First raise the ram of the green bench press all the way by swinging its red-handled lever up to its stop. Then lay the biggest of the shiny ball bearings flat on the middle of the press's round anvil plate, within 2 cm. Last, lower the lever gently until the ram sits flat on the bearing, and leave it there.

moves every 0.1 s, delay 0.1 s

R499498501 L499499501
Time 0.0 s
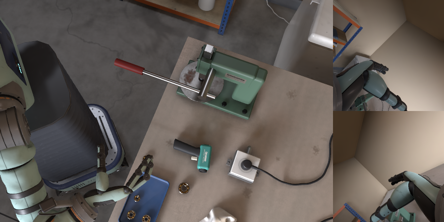C571 R480670287523494597597498477081t513490603i518589604m503590605e420743247 L451625397566497425425487435081t513510603i518411604m503411605e383652477

R498495501e486491493 L498496501
R498488501e467474483 L498488501e502492500
R497480500e461460481 L497479501e503485499
R497475500e466455484 L497475500e502481499
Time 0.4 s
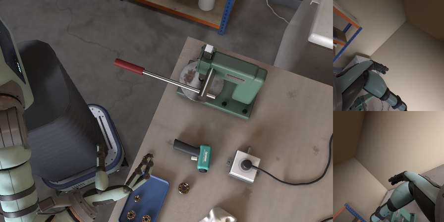C571 R480666287523494597597498477081t513490603i518589604m503590605e414737243 L452622397566497425425487435081t513510603i518411604m503411605e384651477

R498474501e473456487 L498475501e502480499
R500477501e479461491 L499478502e502481500
R501483502e482468495 L501483502e501482501
R501491502e485479498 L501491502e501489502
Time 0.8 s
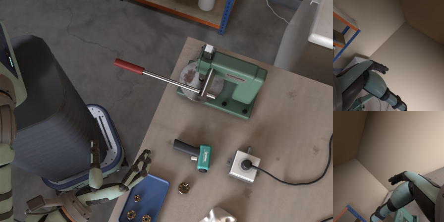C571 R480656287523494597597498477081t513490603i518589604m503590605e402718237 L451611396566497425425487435081t513510603i518411604m503411605e385642477

Re491491499 L501498502
hold
hold
hold
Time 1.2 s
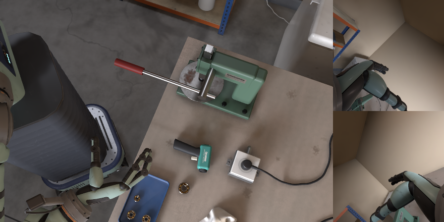C571 R480655287523494597597498477081t513490603i518589604m503590605e398712236 L452610397566497425425487435081t513510603i518411604m503411605e385639477

R498513513496498494500t500501500i500499500m500499500
R497528526492495488500t500506501i500494501m500493500
R496533532491494486500t500511501i500489501m500488500
R496534533491494486500t500508501i500493501m500488500
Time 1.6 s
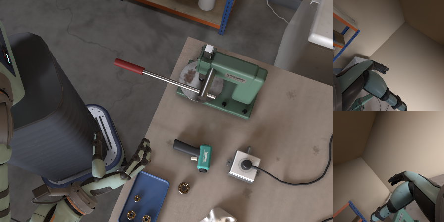C571 R479664294518498598597485482079t513493604i518585605m503585605e399720239 L451610396566497425425487435081t513510603i518411604m503411605e385640477

R496535533490494486500t500506500i500495500m500495500
R496535533490494485500t500501500i500499500m500501500
R496535532490494485500t500511501i500493501m500498500
R496535531490493486500t500502500i500499500m500498500
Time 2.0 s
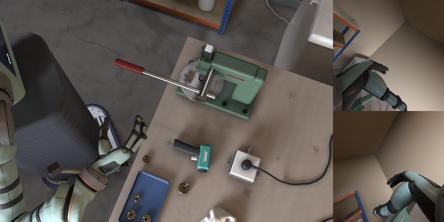C571 R477680308510507599592461493065t513501605i518578606m503578605e401738253 L452610397566497425425487435081t513510603i518411604m503411605e385640477

R496536532489493486500t500506500i500497500e502528537
R496536532489494485500t501515499i500491500m500494500
R495535532490494485500t500499500i500501500m500499500
R495535531490494486500t500493500m500501500
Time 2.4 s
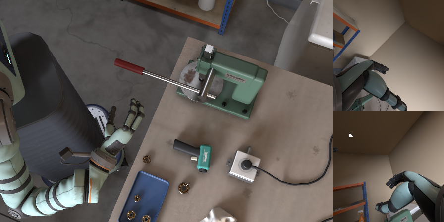C571 R475697322504519598580441508047t513513605i518570606m504573605e401751270 L452610397566497425425487435081t513510603i518411604m503411605e385640477

R496536531490494486500i500505499
R496536531489494486500
R495536531489494486500e494502506
R495536531489493486500e495498496
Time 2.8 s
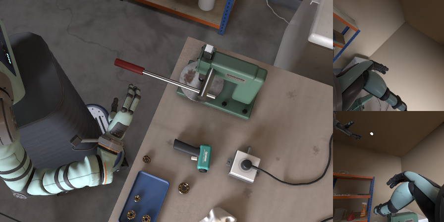C571 R472713337502532595564427523060t513503605i518575605m503576605e398757284 L451610397566497425425487435081t513510603i518411604m503411605e385640477

R496537530490493486500e498498496
R496537530490494486500e500500502
R496537529490494486500e502501502
R497536529490494486500e504502503
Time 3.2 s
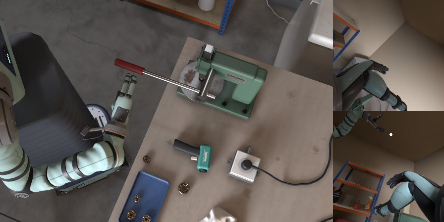C571 R470730351501544590543419539060t513503605i518575605m503576605e396756285 L451610397566497425425487435081t513510603i518411604m503411605e385639477

R497532526491495487500e506501500
R498528522492496489500e507501500
R499524517493497491500
R500519512494497493500
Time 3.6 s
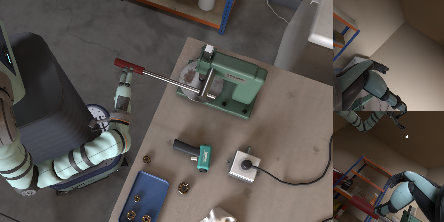C571 R469745362505553584524417551060t513503605i518575605m503576605e399757286 L452610397566497425425487435081t513510603i518411604m503411605e385640477

R500510507
hold
hold
hold
hold
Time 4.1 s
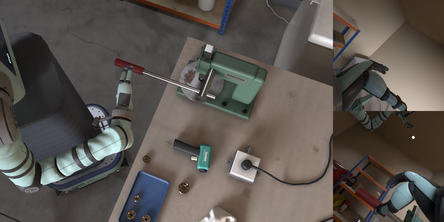C571 R470749364505556582519418555060t513503605i518575605m503576605e400758288 L452610397566497425425487435081t513510603i518411604m503411605e385640477

R499498499
R498497499
hold
R499498499
hold
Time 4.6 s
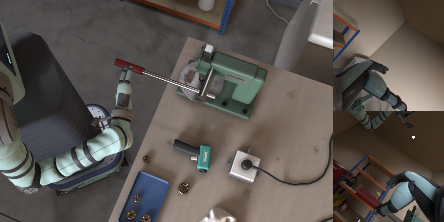C571 R469748364505556582520419555060t513503605i518575605m503576605e400758288 L452610397566497425425487435081t513510603i518411604m503411605e385640477

hold
R501508513i500497500m500497500e504501502
R502517526t500503500i500494500m500495500e509501503
R502518528500500499500m500495500e510501505
R502516526i500496500m500496500e510501506
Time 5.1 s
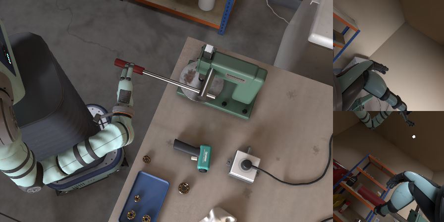C571 R470752369505556583520418554057t513503605i518573605m504573605e402758288 L451610397566497425425487435081t513510603i518411604m503411605e385640477

R501513521t500503500m500497500e510501503
R500509514e507501504
R500504507t500503500e502501504
hold
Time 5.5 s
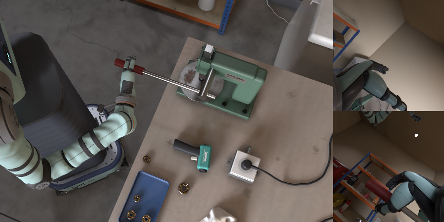C571 R470759379506556582519418554050t513507605i518569605m504569605e405758291 L452610397566497425425487435081t513510603i518411604m503411605e385640477

Rt500503500
Rt500504500i500496500m500498500
Rt500501500i500497500m500497500
Rt500505500i500492500m500492500
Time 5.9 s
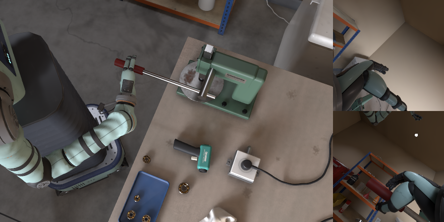C571 R470759380506556582519418555044t513510605i518567605m504568605e406759291 L451610397566497425425487435081t513510603i518411604m503411605e385640477

Rt500510500i500489500m500488500
Rt500511500i500488500m500488500
Rt500512500i500488500m500488500
Rt500512500i500495500m500494500
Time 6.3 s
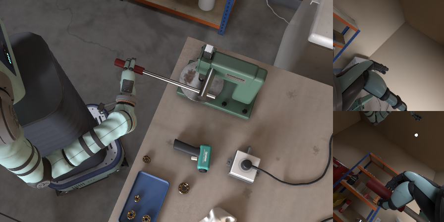C571 R471759380506556582519418555023t513520605i518555605m504555606e406759291 L452610397566497425425487435081t513510603i518411604m503411605e385640477

Rt500502499i500498499m500499499
Rt500509497i500494498m500498498
Rt501515494i499490496m500496497
Rt502519494i499488496m500494498
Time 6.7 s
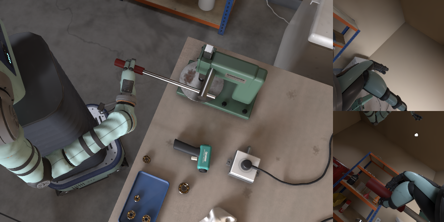C571 R471759380506556582519418555018t513522605i518553605m504552605e406759291 L452610397566497425425487435081t513510603i518411604m503411605e385640477

Rt502518494m500495498
Rt502518494i500488496m500495498
R499495498501500501500
R500484497503500506500
R501470497506500511500
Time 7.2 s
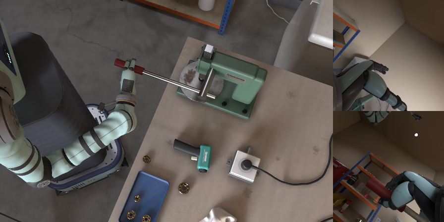C571 R471759380505556583520418554017t513522604i518552605m503551605e406759292 L452610397566497425425487435081t513510603i518411604m503411605e385640477

R503461495507500514500
R505458494508500516500
R508457493509500517500
R511457491509500517500
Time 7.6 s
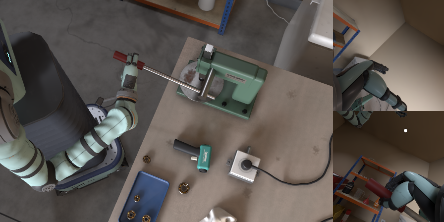C571 R472745380494549587536420547017t513521605i518551605m503550604e411757288 L451610398566497425425487435081t513510603i518411604m503411605e385639477

R514458490509501517500
R516459489509501517500
R519461488509501517500e524492492
R521462487509501517500e524490493
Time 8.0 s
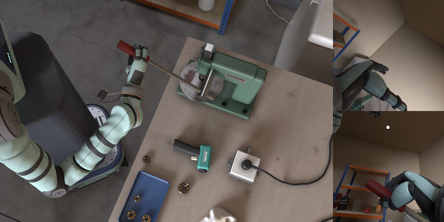C571 R478728377484535592557427538017t513521605i518551605m503550604e421754283 L452610398566497425425487435081t513510603i518411604m503411605e385639477

R524464485508501516500m500497499e525488492
R526466485508501516500
R527469484509501517500
R529471483509501518500
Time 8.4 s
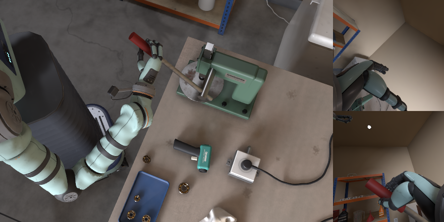C571 R488713373477520595574440531017t513521604i518551605m503551605e432749280 L451610398566497425425487435081t513510603i518411604m503411605e385639477

R532473482508501517500
R534475481508502517500
R535479481509502517500
R535482481508501517500
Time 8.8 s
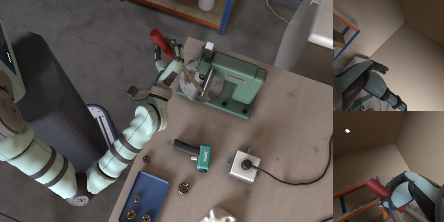C571 R501702368475503597588459524017t512521604i518551605m503551605e442742277 L451610398566497425425487435081t513510603i518411604m503411605e385639477

R537484480508502517500
R538487479508502517500
R539490479508502518500
R539493479508502518500
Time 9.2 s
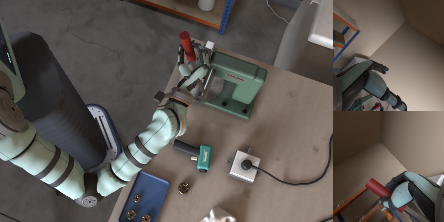C571 R517695362477486596596481520017t512522604i518552605m503551605e450736276 L451610398566497425425487435081t513510603i518411604m503411605e385639477

R539497479507502517500
R539500480507502517500
R538503480508502518500
R538505480507502518500
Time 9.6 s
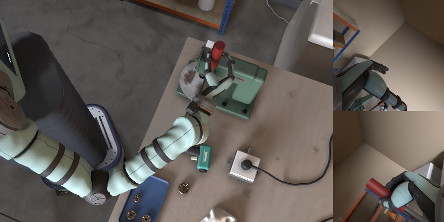C571 R535694355484471594598505518017t513522604i518552605m503551605e457731278 L451610398566497425425487435081t513510603i518411604m503411605e385639477

R536508481506502516500
R532509482506502515500t504519494
R527509485506502514500
R522509487505502511500
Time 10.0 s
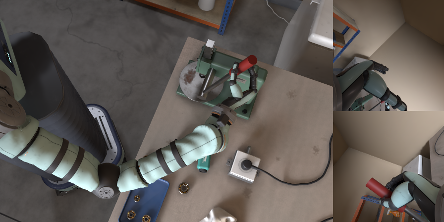C571 R550697349494459591594528519017t512522604i518552605m503551605e463726281 L452610398566497425425487435081t513510603i518411604m503411605e385639477

R517507489503501509500
R512505491502501507500
R506502493
hold
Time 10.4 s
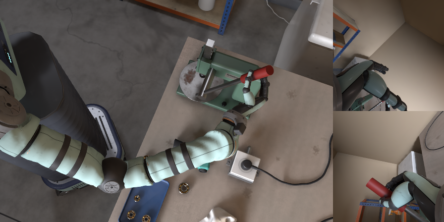C571 R559701346500454589590540520016t513522604i518552605m503551605e466723284 L452610397566497425425487435081t513510603i518411604m503411605e385639477

hold
hold
R501499495
R503500495501501501500
R504501495501501502500
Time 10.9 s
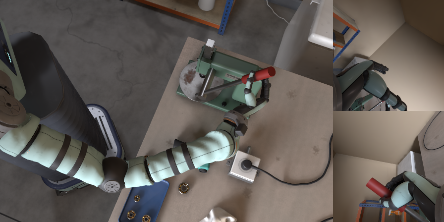C571 R559701345501454589589541519016t513523604i518552605m503551605e466723284 L451610398566497425425487435081t513510603i518411604m503411605e385639477

R504501494501500502500
R503501494501500502500
R504501494501501502500
R504501494501501502500
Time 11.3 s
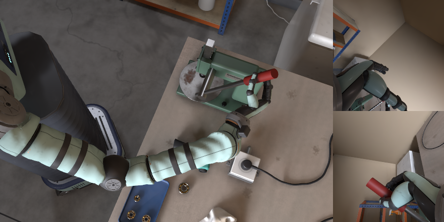C571 R561702345503453588588543520016t513523604i518552605m503551605e467722286 L452610398566497425425487435081t513510603i518411604m503411605e385639477

R499499498500500500500
R499498497500500500500
hold
hold
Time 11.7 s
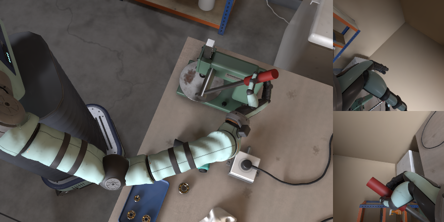C571 R561702345503453588588544520015t513524604i518552605m503551605e467722286 L451610398566497425425487435081t513510603i518411604m503411605e385639477

hold
Rt503516495i499487495
R499499498
hold
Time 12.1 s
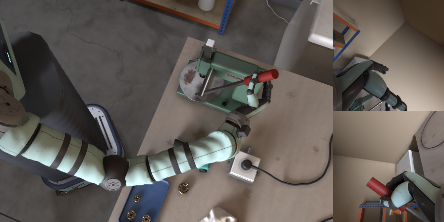C571 R561702345503453588588544520014t513524604i518552605m503550605e467722285 L451610398566497425425487435081t513510603i518411604m503411605e385639477

hold
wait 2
Rt501508498i500494498m500498499
Rt500499500i500499500m500500501
Ri500501500m500501500
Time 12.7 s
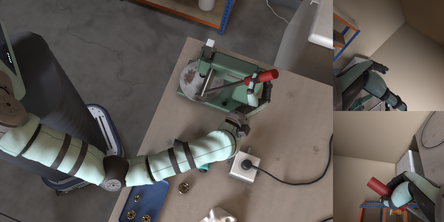C571 R561702345503453588588544520013t513525604i517551605m503550605e467722285 L451610397566497425425487435081t513510603i518411604m503411605e385639477

Rt500499500i500501500m500502500
Rt500499500i500502500m500503500
Rt500498500i500502500m500503500
R499499499t501492500i500510500m500511500
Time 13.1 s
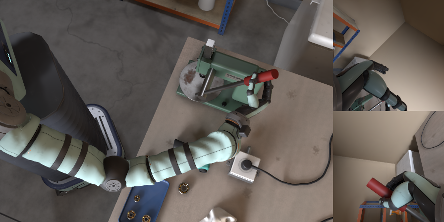C571 R561702345504453588588544520019t512522604i517554605m503553605e467722285 L452610397566497425425487435081t513510603i518411604m503411605e385639477

Rt501484500i500515500m500515500
Rt500481500i500518500m500518500
Rt500484500i500516500m501517500
Rt500492500
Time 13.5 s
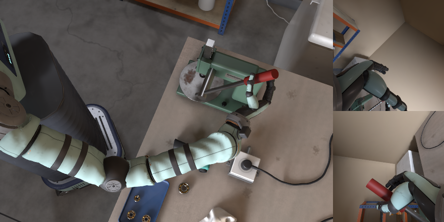C571 R561702344504453588588544520048t513508604i517569606m503568605e467722285 L452610397566497425425487435081t513510603i518411604m503411605e385639477

hold
hold
hold
R498502492
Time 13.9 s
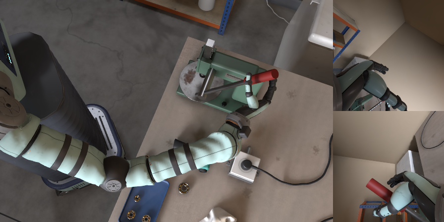C571 R561702344504453588588544520067t513500604i517579606m504579605e467722285 L452610397566497425425487435081t513510603i518411604m503411605e385639477

R497509478
R494515468498503501500
R489519465493506503500
R484520466489508504500
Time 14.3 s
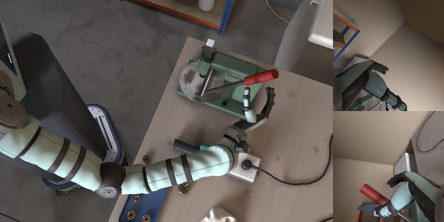C571 R560708334507455589587546516067t513500604i517579606m504579605e464724281 L452610397566497425425487435081t513510603i518411604m503411605e385639477

R479521471488510504500
R475522476487511504500
R472522480486511504500
R471521483487510504500
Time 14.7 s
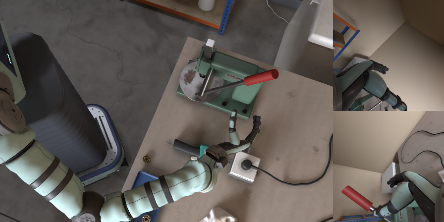C571 R552719321524475594585552492067t513500604i517579606m504579605e452723263 L452610396566497425425487435081t513510603i518411604m503411605e385639477

R471521486487510504500
R471521489487509504500e501416470
R472520486488508504500e507419486
R474520480488511505500e503443495
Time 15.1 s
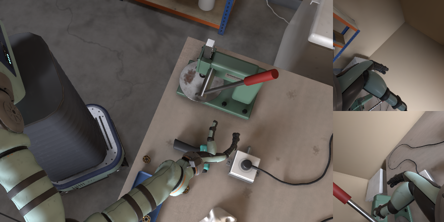C571 R540730315539495592579553470067t513500604i517579606m504579605e447698246 L452610397566497425425487435081t513510603i518411604m503411605e385640477

R473520480487511505500
R472521482486511505500
R471522484486511505500
R471522484486510505500
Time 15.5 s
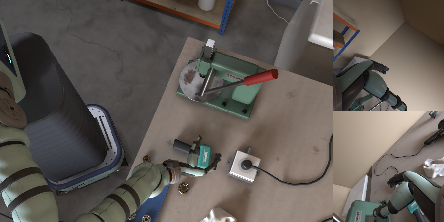C571 R529741305554515583568550446067t513500604i517579606m504579605e446679244 L452610397566497425425487435081t513510603i518411604m503411605e385640477

R472522485486510505500
R473523486486511505500
R473523487486511505500
R473522487487510505500
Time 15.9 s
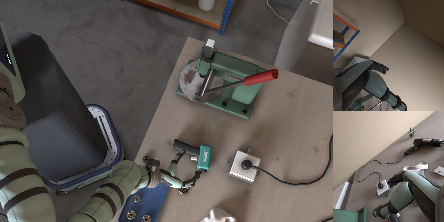C571 R517752296565535567554540426067t513500604i517579606m504579605e445677244 L452610397566497425425487435081t513510603i518411604m503411605e385640477

R473522486487510504500
R473523487486511504500
R474524487486511505500
R476526488487510505500
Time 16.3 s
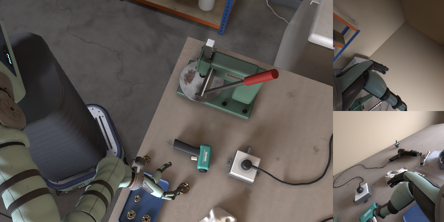C571 R505763288572551547539526412067t513500604i517579606m504579605e445682243 L452610397566497425425487435081t513510603i518411604m503411605e385640477

R481529491487510505500
R487532494487510504500
R495530498489509504500
R500527501491508504500
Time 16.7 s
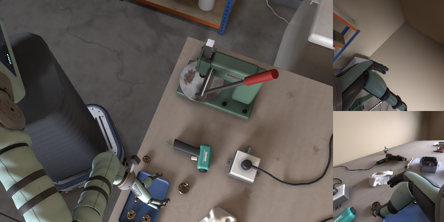C571 R498777282574563525524510403067t513500604i517579606m504579605e447694246 L452610397566497425425487435081t513510603i518411604m503411605e385640477

R503522503492507503500
R503515503494505502500
R501506502
hold
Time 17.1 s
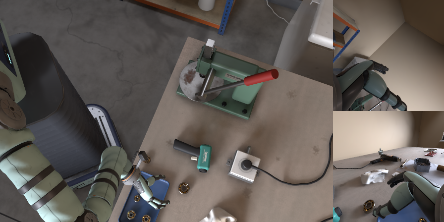C571 R500786282573567512515501401067t513500604i517579606m504579605e451706252 L452610397566497425425487435081t513510603i518411604m503411605e385640477

hold
hold
hold
hold
R500498501
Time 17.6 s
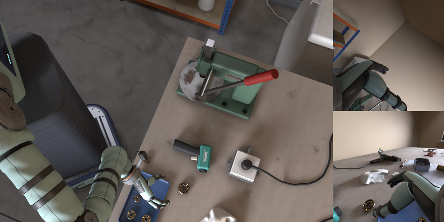C571 R499786282573567512515501401067t513500604i517579606m504579605e451707252 L452610397566497425425487435081t513510603i518411604m503411605e385640477

hold
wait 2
Ri500501500m500497500
Rt500497500i499504500m500485495
Rt500493500i497508499m500465480
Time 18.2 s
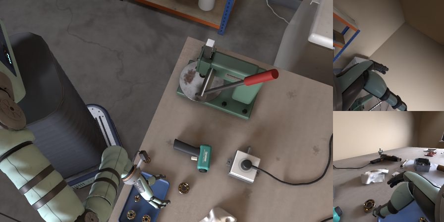C571 R500786282573567512515501401066t513499604i517579606m504577605e451707252 L452610397566497425425487435081t513510603i518411604m503411605e385640477

Rt500491499i496508498m501464465
Rm502476465
Ri498503499
hold
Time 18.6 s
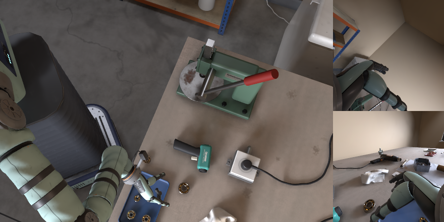C571 R500786282573567512515501401060t513491604i513588604m505537568e451707252 L452610397566497425425487435081t513510603i518411604m503411605e385640477

Rm500500496
R499499501t500501500i500494501m500500498
R507506502t500506501i500488502
R518514504499500500500t500512501i500491501
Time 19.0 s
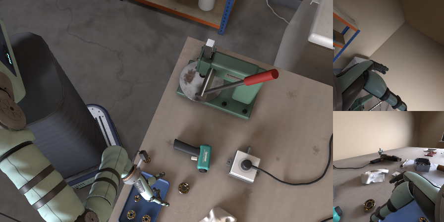C571 R500787282573567512515501401057t513491604i513585605m505537562e451707252 L452610397566497425425487435081t513510603i518411604m503411605e385640477

R523518505t500507500i500494500
R523520505t500505500i500495500
R519520504500500499500t500502500i500499500
R514518503t500506501i500494501
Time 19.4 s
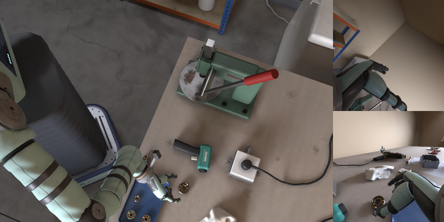C571 R511796284573567511515500401043t513500604i513576605m505537562e453714258 L452610397566497425425487435081t513510603i518411604m503411605e385640477

R510516502t500501500i500499500
R507514501t500502500i500497500
R504511501t500508500i500492500m500500498
R502508501t500499500i500501500m501500500
